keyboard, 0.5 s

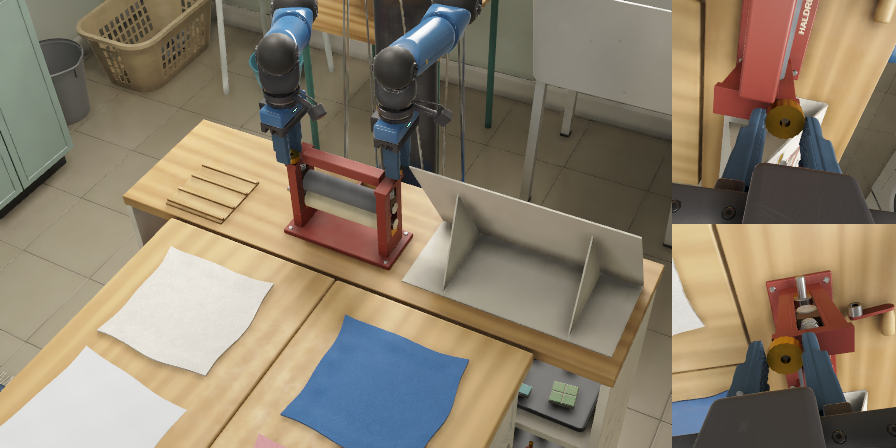R -171 1135 1415, -1 100 -1, 49 1 87, 31. L 39 1135 1353, 0 100 1, 47 0 88, 31. Base. Camera 1342, -5 69 73, 100 7 0

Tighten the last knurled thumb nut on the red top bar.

R> x10 L> r1 s1 e6 x10
